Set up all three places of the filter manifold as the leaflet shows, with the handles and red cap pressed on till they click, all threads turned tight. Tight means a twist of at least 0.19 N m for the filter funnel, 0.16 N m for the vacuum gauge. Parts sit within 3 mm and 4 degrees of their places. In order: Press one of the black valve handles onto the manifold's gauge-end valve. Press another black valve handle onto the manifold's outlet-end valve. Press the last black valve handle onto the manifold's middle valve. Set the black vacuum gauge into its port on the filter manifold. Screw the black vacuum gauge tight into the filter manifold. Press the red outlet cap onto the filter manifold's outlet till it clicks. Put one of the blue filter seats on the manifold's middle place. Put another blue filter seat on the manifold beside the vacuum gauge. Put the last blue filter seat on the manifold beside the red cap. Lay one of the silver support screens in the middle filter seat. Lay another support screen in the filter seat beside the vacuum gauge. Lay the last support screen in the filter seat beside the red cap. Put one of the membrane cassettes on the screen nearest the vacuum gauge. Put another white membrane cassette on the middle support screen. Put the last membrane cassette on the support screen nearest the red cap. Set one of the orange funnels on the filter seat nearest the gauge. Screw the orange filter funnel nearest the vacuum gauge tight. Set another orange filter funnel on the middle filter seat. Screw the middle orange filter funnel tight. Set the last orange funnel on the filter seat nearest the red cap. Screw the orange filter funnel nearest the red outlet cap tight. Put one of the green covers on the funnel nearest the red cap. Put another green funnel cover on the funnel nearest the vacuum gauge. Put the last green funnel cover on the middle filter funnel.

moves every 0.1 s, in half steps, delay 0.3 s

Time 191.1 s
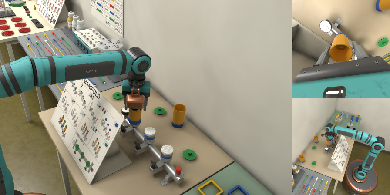C538 R498688472500600500599500516068

R497498498500364500500
R497496500502364499500
R497496499502364499500
R498496499502362499500
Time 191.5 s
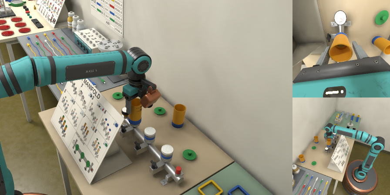C538 R498688472500600499564501577068

R498498498500362500500
R498498498500362500500
R499498497500364500500
R497498498500364500500
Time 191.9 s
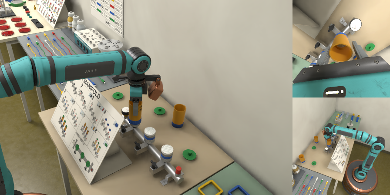C538 R498688472500600500479500598068

R497496497500364500500
R497496500501362502500
R499496498501362502500
R500498498500362500500
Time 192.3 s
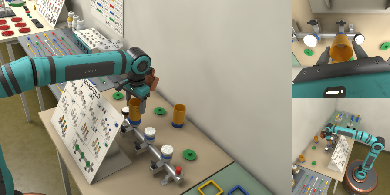C538 R498688472500600500415500552068

R498498498500364500500
R496498499500364500500
R498498499500364500500
R498498499500362500500
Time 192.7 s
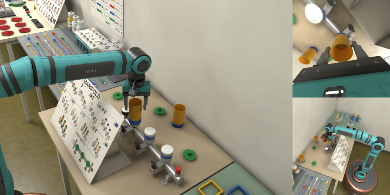C538 R498688472500600500401500484068

R499496499500362500500
R496496498500362500500
R497496499500366500500
R498498498500400500500
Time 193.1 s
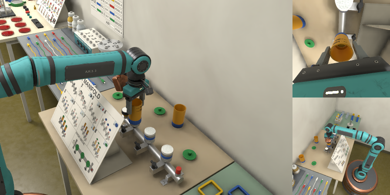C538 R498688472500600500452500412068

R498498498500444500500
hold
hold
hold
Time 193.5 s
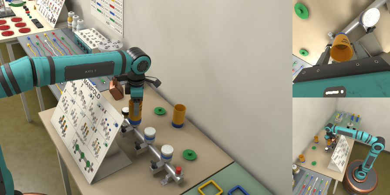C538 R498688472500600500520500402068

hold
R498498500500500500485
hold
hold
hold
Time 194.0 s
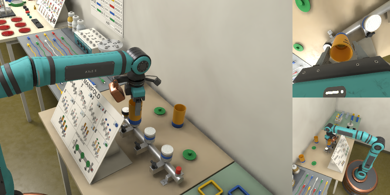C538 R498688472500600500524500403068

R498498500500516500500
R498498500500558500500
R498498500500600500500
R498498500500626500500
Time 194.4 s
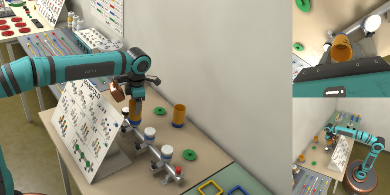C538 R498688472500600500524500403057

R498498500500634500500
R498498498500638500500
R497498499500638500500
R497498500500638500500
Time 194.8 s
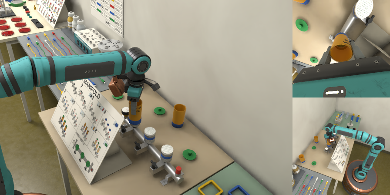C538 R498688472500600500470500405057

R497498500500638500500
R498498499500638500500
R498498499500638500500
R498498500500638500500
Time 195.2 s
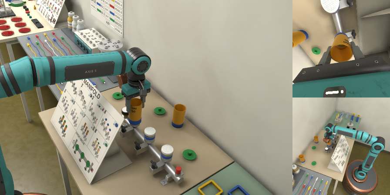C538 R498688472500600500410500456057

R498498500500638500500
R498498500500638500500
R498498501500638500500
R497498500500638500500
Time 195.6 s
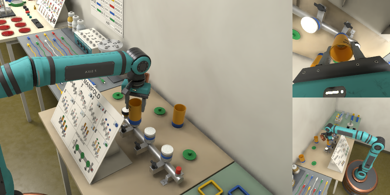C538 R498688472500600500410500544057

R498498499500638500500
R498498499500638500500
R498498499500638500500
R498498500500638500500
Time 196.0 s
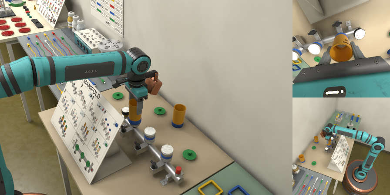C538 R498688472500600500470500595057

R498498500500638500500
R498498501500638500500
R499498498500638500500
R499498498500638500500
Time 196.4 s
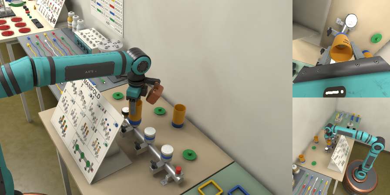C538 R498688472500600500539500592057

R498498499500638500500
R498498499500638500500
R498498499500638500500
R498498500500636500500
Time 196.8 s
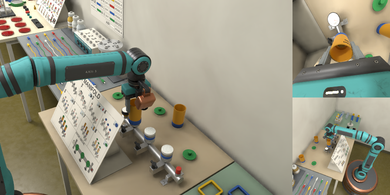C538 R498688472500600500593500536057

R498498498500636500500
R497498499500606500500
R499496498500562500511
hold
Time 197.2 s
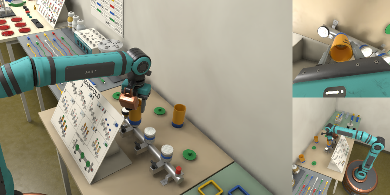C538 R498688472500600500585500448057

hold
hold
R496498499500498500500
R497498500500468500500
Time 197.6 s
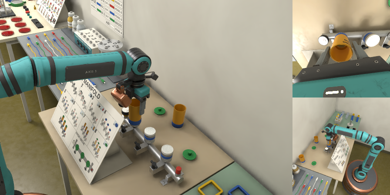C538 R498688472500600500568500427068

R497498500500424500500
R499498499500388500500
R498496497500370500500
R496496497500364500500
R498496499500362500500
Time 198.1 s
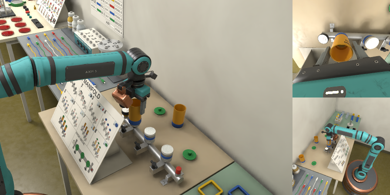C538 R498688472500600500579500439068

R498498498500362500500
R498498500502364500500
R498498499503364499500
R498498499501364498500
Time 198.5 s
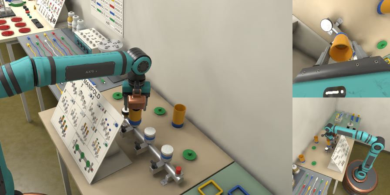C538 R498688472499600500599501513068

R497496497501362499500
R498496497500362500500
R496496497500362500500
R498498499500364500500
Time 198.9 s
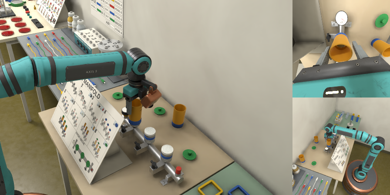C538 R498688472500600500551500586068

R498498500500364500500
R498498500502364500500
R498498499502362501500
R497496498502362501500
